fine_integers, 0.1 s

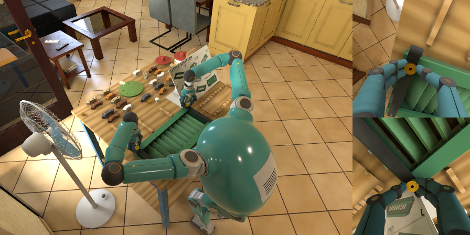R 433 -188 82, 0 0 -100, 62 79 0, 16, tips 0 -17 145, 12 16 146, -12 17 146. L 435 262 82, -1 0 -100, 28 -96 -1, 17, tips 0 17 145, 12 -16 146, -12 -17 146. Base. Camera -205 659 1122, 44 -51 -74, -76 -66 0
43305,-18832,8207,10253,29651,2,1606,0,-1679,14452,1151,1618,14599,-1152,1657,14593,43534,26166,8161,-31046,-4455,150,1674,0,1749,14487,1152,-1580,14600,-1151,-1691,14645,0,0,0

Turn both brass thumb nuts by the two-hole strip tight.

43312,-18830,8107,16993,26323,106,102,0,-518,13992,1151,878,14364,-1151,841,14297,43389,26178,8063,-31223,2976,167,184,0,840,14175,1151,-950,14384,-1152,-922,14374,-5,-6,-1
